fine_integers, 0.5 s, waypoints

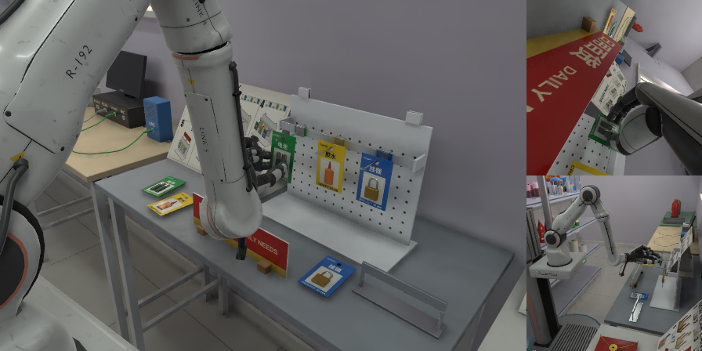R 705 121 161, 99 -12 -10, 13 99 7, 25, tips 19 44 177, 33 88 178, 9 93 178, -14 60 80, -31 59 72. Base. Camera -4 -363 542, 73 53 -43, 59 -81 1
70463,12069,16112,1582,16602,-394,2543,1933,4370,17655,3349,8762,17814,926,9324,17752,-1413,6008,7967,-3122,5943,7212,0,0,0

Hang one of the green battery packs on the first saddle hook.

73961,11576,15878,1522,16053,-426,1148,2304,6107,17163,3209,7980,17566,870,8574,17479,-1456,5973,7983,-3026,5859,7242,9,10,0
